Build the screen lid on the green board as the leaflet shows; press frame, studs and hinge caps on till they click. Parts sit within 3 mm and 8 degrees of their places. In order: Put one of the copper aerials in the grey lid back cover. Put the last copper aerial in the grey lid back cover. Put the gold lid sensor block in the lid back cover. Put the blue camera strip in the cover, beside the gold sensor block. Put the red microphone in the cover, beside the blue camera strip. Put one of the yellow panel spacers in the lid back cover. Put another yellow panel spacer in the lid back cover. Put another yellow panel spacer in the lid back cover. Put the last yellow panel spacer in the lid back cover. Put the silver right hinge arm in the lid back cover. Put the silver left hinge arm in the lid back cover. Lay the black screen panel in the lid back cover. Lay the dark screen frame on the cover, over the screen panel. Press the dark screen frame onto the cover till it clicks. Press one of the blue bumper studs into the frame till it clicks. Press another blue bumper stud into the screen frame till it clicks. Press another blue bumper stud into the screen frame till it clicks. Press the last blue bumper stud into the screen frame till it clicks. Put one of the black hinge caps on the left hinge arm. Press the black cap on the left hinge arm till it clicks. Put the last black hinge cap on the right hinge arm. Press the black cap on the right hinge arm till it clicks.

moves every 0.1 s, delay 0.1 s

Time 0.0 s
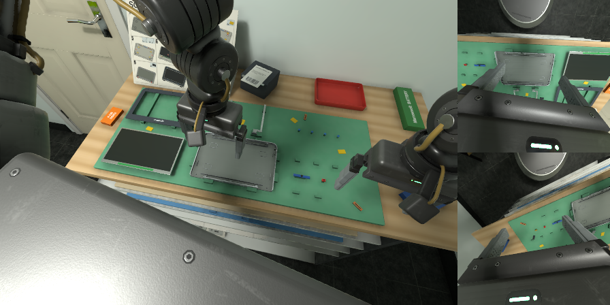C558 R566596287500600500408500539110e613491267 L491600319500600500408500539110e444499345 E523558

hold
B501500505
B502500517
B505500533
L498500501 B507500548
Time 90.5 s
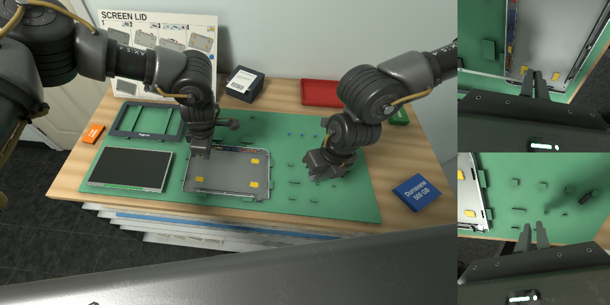C558 R560638316500600500597500523012e611537327 L481642335500600501488501401006e431542325 E493558

L481501450
L483508457
L486514465
L491513477
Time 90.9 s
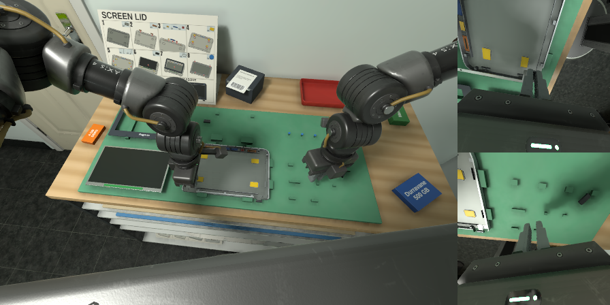C558 R560638317500600500597500523012e611537327 L473644315500600500488500401006e422544325 E493558

L495509486
L498505493
hold
hold
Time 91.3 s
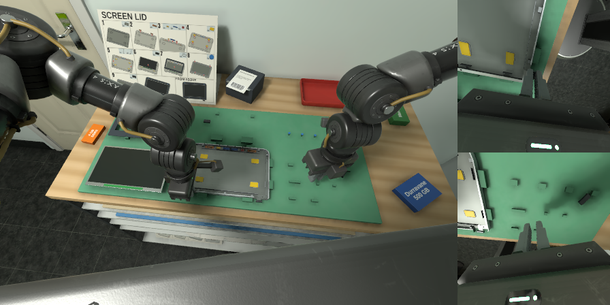C558 R560638316500600500597500523012e611537327 L471648310500600500488500401006e421548325 E493558

hold
L500502500500499500500
L500504499
L500505499
L500504500
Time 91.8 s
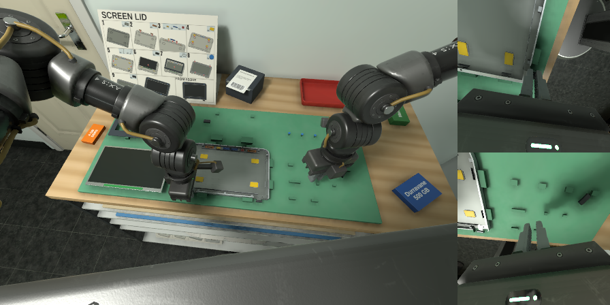C558 R560638316500600500597500523012e611537327 L471649310500600500489500401006e421549325 E493558

hold
hold
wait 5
L499503501
L499504501
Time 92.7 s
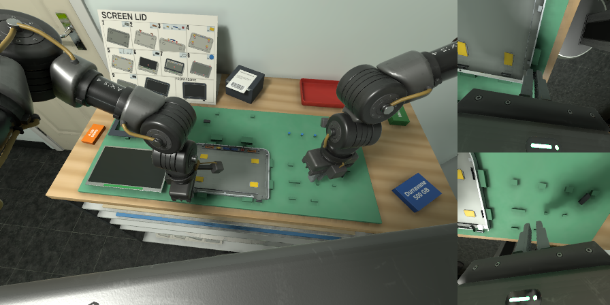C558 R560638317500600500597500523012e611537327 L471649310500600500489500401006e421549325 E493558

hold
hold
hold
hold
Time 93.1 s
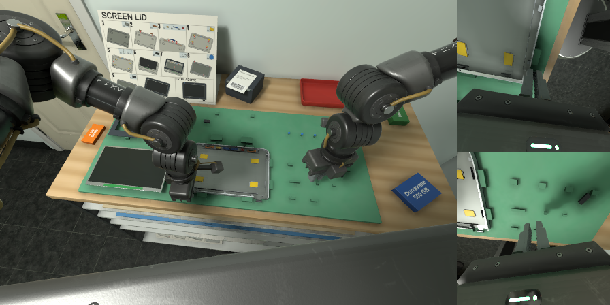C558 R560638317500600500597500523012e611537328 L471649310499600500489500401006e421549325 E493558

hold
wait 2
L499504501499501500500
hold
hold
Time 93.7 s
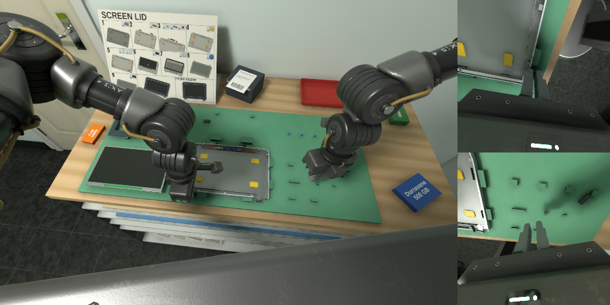C558 R560638316500600500597500523012e611537327 L471650310500600499489499401006e421550325 E493558

hold
hold
hold
hold
hold
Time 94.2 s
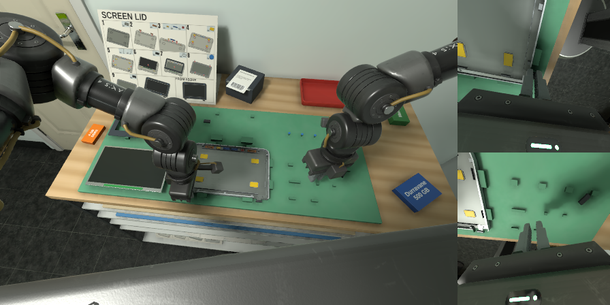C558 R560638316500600500597500523012e611537327 L471650310499600499489499401006e421550325 E493558

L500500500
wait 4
L500501500
hold
L500501500
hold
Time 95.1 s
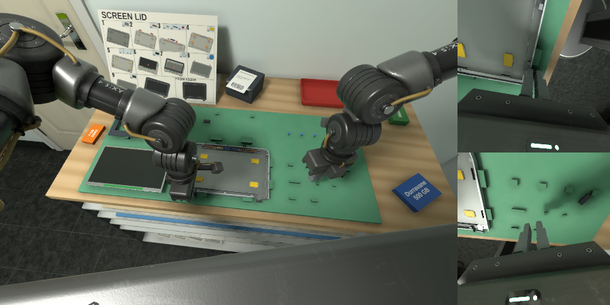C558 R560638316500600500597500523012e611537327 L471651310499600499489499401006e421550325 E493558

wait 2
L500501500
L500503500
hold
L500501500500499500510
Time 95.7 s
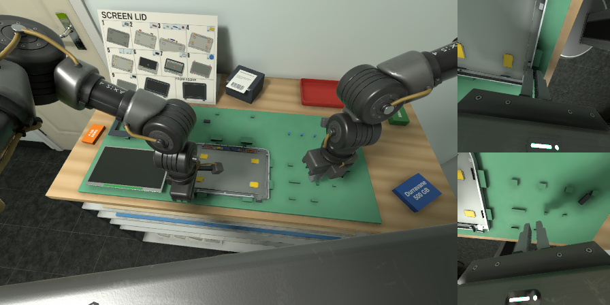C558 R560638316500600500597500523012e611537327 L471652310499600499488499401006e421551325 E493558

L500500500500499500506
hold
hold
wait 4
R495500500500501500503 L500492500
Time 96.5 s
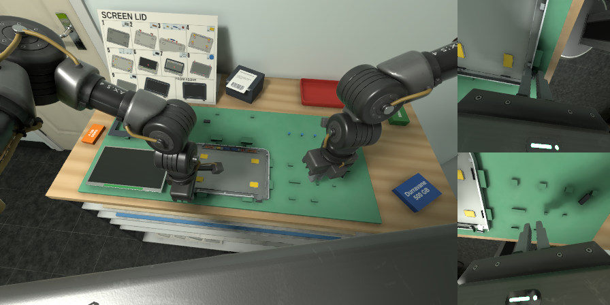C558 R560638316500600500597500523012e611537327 L471652310499600499489499401012e421551325 E493558

R488501501 L499484500500500500503
R476502502500502500500 L495482501500498500500
R465502504500503499500 L489485502500494500500
R453503506500504499500 L478488506500489500500
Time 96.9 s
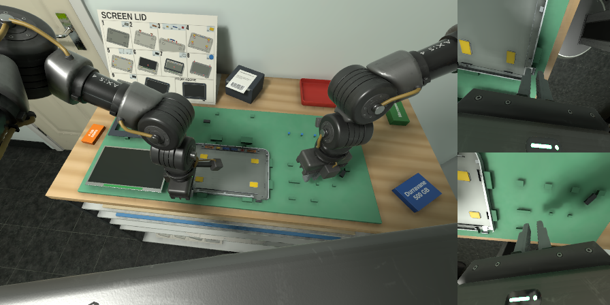C558 R555638317500600500598500521015e605537331 L470646310499600499491499400015e420547325 E493558

R443504506500506500500e436502520 L467491510500483499500
R437505506500506500500e434502517 L455495513500477499500
R435505506501506500500e435505512 L446498515500472500500
R435505506501506501500e438507506 L442500517500469500500
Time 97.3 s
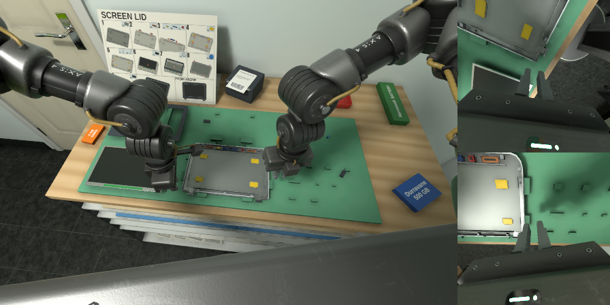C558 R532640320501600500599499514015e579538339 L457643314500600499515499401015e405543321 E493558

R435505506500506501500e439505501 L440500517500467500500
R435503507500506500500e440507497 L440499518500467501500
R435502507500506500500e441507493 L438500518500467501500
R436501506500506501500 L438500518500467500500
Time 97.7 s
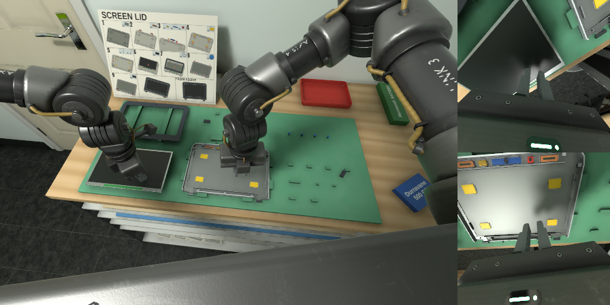C558 R504642323501600500600499505015e552541340 L432642322500600499559499419015e381542310 E493558

R436500507501506501500 L439500518500467500500
R437500507501506500500 L441500517501468501500e471499472
R440500506501506500500 L445500516501470501500e480500478
R449503505500505501500 L453503514500474501500e484502483
